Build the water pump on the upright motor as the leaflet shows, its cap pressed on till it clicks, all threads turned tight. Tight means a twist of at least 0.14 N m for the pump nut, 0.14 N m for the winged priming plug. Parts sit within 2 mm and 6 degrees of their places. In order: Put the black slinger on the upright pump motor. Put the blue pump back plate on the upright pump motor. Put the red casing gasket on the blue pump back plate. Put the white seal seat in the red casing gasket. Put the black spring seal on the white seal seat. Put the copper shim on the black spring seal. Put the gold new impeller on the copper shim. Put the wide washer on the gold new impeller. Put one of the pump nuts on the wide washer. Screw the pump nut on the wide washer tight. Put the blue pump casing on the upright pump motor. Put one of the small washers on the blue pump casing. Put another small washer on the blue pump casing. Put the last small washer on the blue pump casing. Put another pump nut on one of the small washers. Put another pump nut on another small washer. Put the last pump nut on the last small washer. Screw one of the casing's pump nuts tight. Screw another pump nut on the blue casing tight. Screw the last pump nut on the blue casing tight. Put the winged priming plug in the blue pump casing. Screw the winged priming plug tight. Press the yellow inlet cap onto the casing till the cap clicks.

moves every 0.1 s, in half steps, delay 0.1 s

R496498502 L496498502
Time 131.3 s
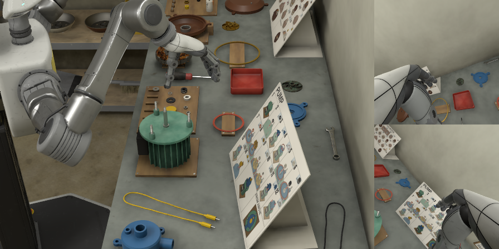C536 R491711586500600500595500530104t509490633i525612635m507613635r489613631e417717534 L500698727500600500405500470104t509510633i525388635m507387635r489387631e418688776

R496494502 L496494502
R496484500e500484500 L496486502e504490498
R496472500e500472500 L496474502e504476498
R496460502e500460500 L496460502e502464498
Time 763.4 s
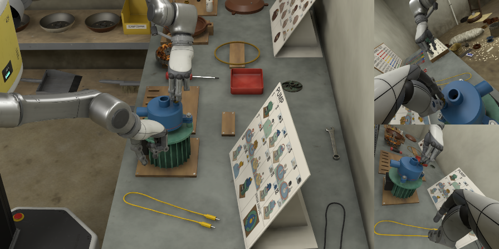C536 R463757564500600500575500567009t516532634i517569636m507547581r489544571e372675507 L479755633496600496502504600001t517457634i526440635m507441635r489453560e439680731

Lt500495498i499503499m500502499
Lt500501500i500499500m501500500
Lm500499500
L498498504i500499500
Lt500501500i500499500m499499500
Lt500502500i500498500m500498500
L498498502t499507500i500494500m500494500r500501502
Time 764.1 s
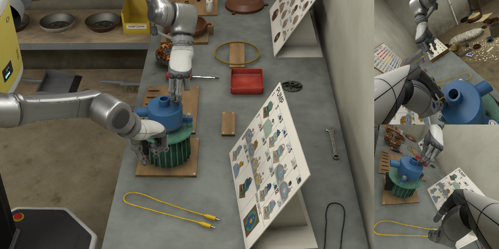C536 R463757564500600500575500567009t516532634i517569636m507547581r489544571e372675507 L479755633496600496502504600004t517459634i526438635m507439635r489453560e439680732

Lt498510500i500491500m500490500r500501505
Lt498510500i500491500m500491500r500501506
Li500495500r500501506
Lr500501505
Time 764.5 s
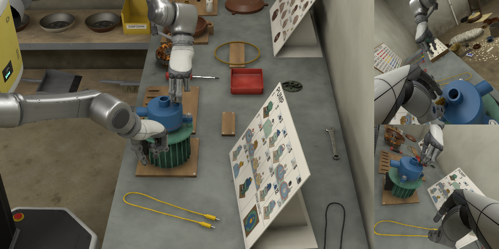C536 R463757564500600500575500567009t516532634i517569636m507547581r489544571e372675507 L479755633496600496502504600025t515470634i526428635m507429635r489455567e439680731

Lr500502504
Lr500501503
hold
L498494502
L498490502
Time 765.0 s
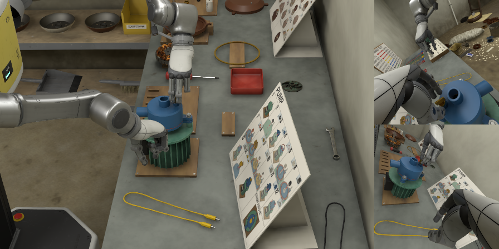C536 R463757564500600500575500567009t516532634i517569636m507547581r489544571e372675507 L479755633496600496502504600026t515470634i526428635m507428635r489456571e439680731

L498490502
hold
hold
hold
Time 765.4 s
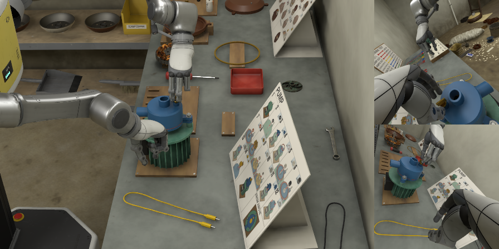C536 R463757564500600500575500567009t516532634i517569636m507547581r489544571e372675507 L479754633496600496502504600026t515470634i526428635m507428635r489456571e439680732

L496500500504498496500t500498500i500502500m500502500
L494502498508494492500t501495500i500505500m500505500
L496500498506496492500
L496498500502498496500t501496500i500505500m500505500
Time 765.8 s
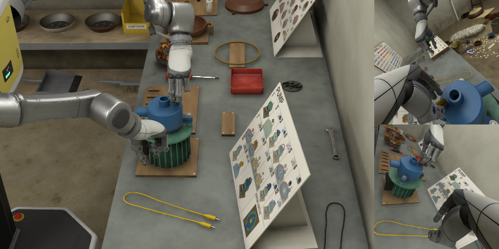C536 R463757564500600500575500567009t516532634i517569636m507547581r489544571e372675507 L479754633500600500499500600017t516466634i526433635m507433635r489456571e439676730

Lt501497500i500505500m500505500
Lt500497500i500505500m500505500
Lt501497500i500505500m500505500
Lt501497500i500505500m500505500
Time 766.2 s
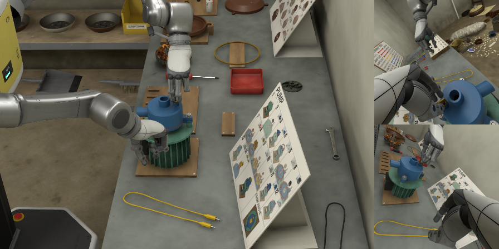C536 R463757564500600500575500567009t516532634i517569636m507547581r489544571e372675507 L479754633500600500499500600007t516462634i526439636m507439635r489456571e438675730

L498498502t501496500i500505500m500505500
Li499506500m500505500
Lt501497501m500501500
Lt500498499i499503499m500502499
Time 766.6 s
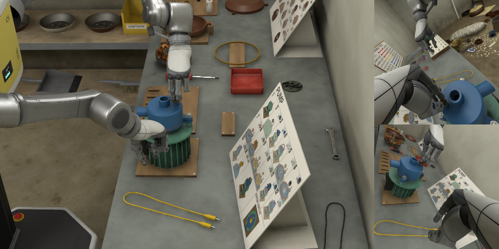C536 R463757564500600500575500567009t516532634i517569636m507547581r489544571e372675507 L479754633500600500499500600001t517460635i526443636m507442636r489456571e438675730

Lt501490496i498505497m499505497r500500498
Lt502483493i498509496m499509495r500500497
Lt502482493i498510496m499510495r500500497
L498498504500506500500t501483493r500500497
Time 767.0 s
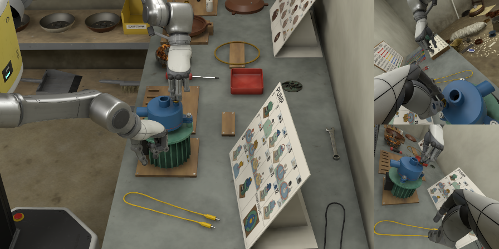C536 R463757564500600500575500567009t516532634i517569636m507547581r489544571e372675507 L479754633500600500499500600000t517458633i526443636m507443635r489456568e438676730

L498498502500542500500t501483494i497510496r500500497e514548486
L498498502500578500500t501483494r500500497
L498498500500598500500t501484494r500499497
L498498500500604500500t501483493i497511495r500499497e520566400
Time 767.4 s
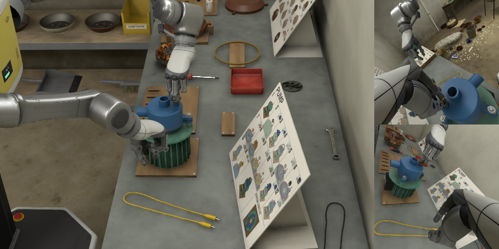C536 R463757564500600500575500566009t516532634i517569636m507547581r489544571e372675507 L479754633501600500544500590000t517457633i526442636m507443635r489456565e442689723

L496498500500604500500t501484494i497512495r500499497
L496498500502596500500t500488496i498509497m499507497
L496498502502562500500t500496499i500503499m500502499r500500501
Lt500501500i501500500m500499500
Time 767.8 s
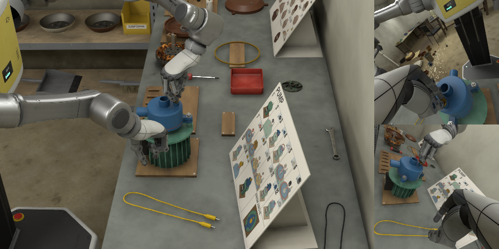C536 R463757564500600500575500567009t516532634i517569636m507547581r489544571e372675507 L479754632500600500589500545000t517458634i526441636m507443636r489455563e444696704

L498498504502506500500i500499500
Lt500501500m500499500
L498498502500500500500i499500500m500499500
Lt500503500i499498500m500497500
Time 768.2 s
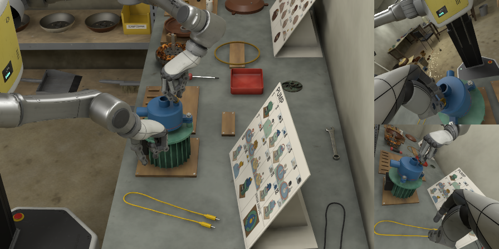C536 R463757564500600500575500567009t516532634i517569636m507547581r489544571e372675507 L479754633500600500590500544003t517459634i526439637m507441636r489455564e444696703

Lt499505500i500493499m500493499r500501503
Lt499505500i500492499r500501505
Li500497499m500496500r500501506
L496496502
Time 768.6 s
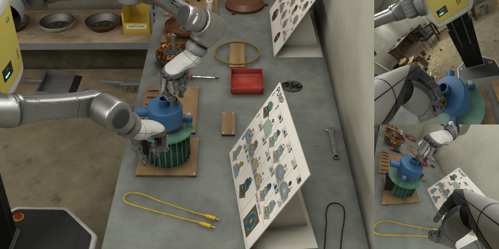C536 R463757564500600500575500567009t516532634i517569636m507547581r489544571e372675507 L479754633500600500589500545014t516464634i525433635m507434635r489456569e444696703

L496488502500494500500i500501500
L496480502500484500500t500503500i500498500m499497500r500500501e498484510
L498482502500454500500t499504500i500496500m499496500e501480544
L500492504500424498500i500497500r500500501e497478584
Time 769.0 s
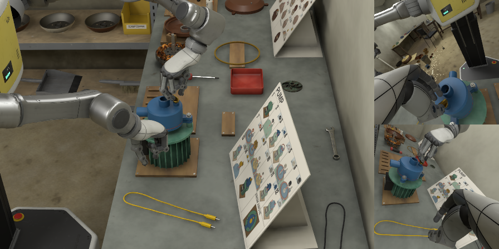C536 R463757564500600500575500567009t516532634i517569636m507547581r489544571e372675507 L479751632500600501577499564020t516468634i525431635m506431635r489457571e444692708

L498498508498408500500e494474600
L498498508496406500500e485456592
L498496504496406500500
L496496502498412498500
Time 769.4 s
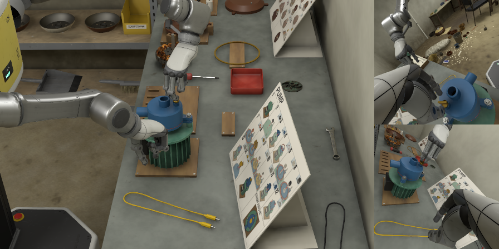C536 R463757564500600500575500567009t516532634i517569636m507547581r489544571e372675507 L479751633500600501528499596022t515468634i525431635m506430635r489457571e441682726

L494498502498444498500
L496498502496478500500
hold
hold
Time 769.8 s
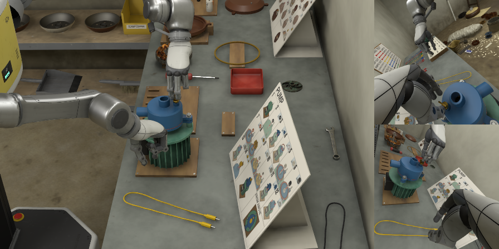C536 R463757564500600500575500567009t516532634i517569636m507547581r489544571e372675507 L479751633500600500502500600022t515468634i525431635m506430635r489457571e438676730

hold
hold
hold
L496498504
